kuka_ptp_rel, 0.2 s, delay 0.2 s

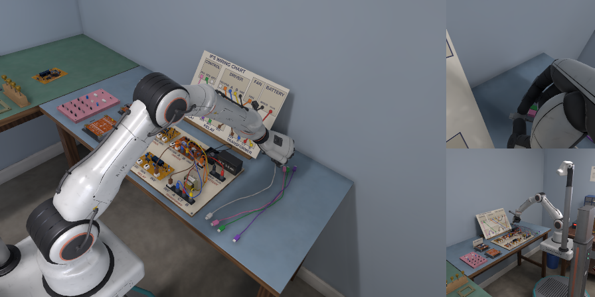R joints 5 44 85 -68 25 110, 853 -112 868, 36 18 -91, 49 -87 2, 0, tips 25 51 154, 26 80 157, 9 64 89, -14 61 80, -31 60 72. Torso joints 502. Base. Camera -66 -474 1719, 62 42 -66, 63 -77 11

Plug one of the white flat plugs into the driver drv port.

PTP_REL {A1 0.17, A2 -5.96, A3 3.70, A4 1.96, A5 2.78, A6 -9.14}
GRIP(0.0)
SET_thumb({thumb_x 0.1, thumb_y 3.3, thumb_z -1.1})
SET_index({index_x 0.9, index_y -3.0, index_z -1.1})
